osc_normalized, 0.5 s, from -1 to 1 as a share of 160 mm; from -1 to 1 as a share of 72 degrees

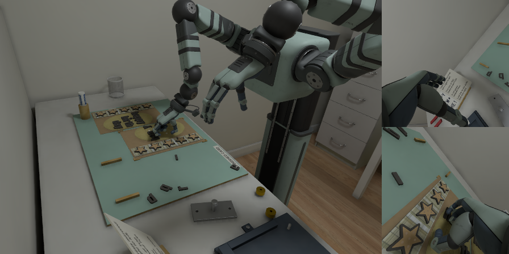R 459 -123 31, 0 0 -100, 99 -10 0, 26, tips 13 13 91, 13 66 92, 6 37 62, -8 34 55. L 505 296 346, 0 0 -100, -100 0 0, 81, tips 13 10 103, 18 -89 104, 3 -89 105, -11 -90 102. Base. Camera 807 680 584, -43 -75 -50, -88 47 5

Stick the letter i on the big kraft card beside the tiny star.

[0.060, 0.618, 0.005, -0.002, -0.002, -0.113, 0.37, 0.000, 0.000, 0.000, 0.000, 0.000, 0.000, 0.000, 0.000, 0.000, 0.000, 0.000, 0.000, -0.001, 0.003, 0.000, 0.000, 0.000, 0.000, -1.00, 0.000, 0.000, 0.000, 0.000, 0.000, 0.000, 0.000, 0.000, 0.000, 0.000, 0.000, 0.000, 0.000, 0.000, 0.000]
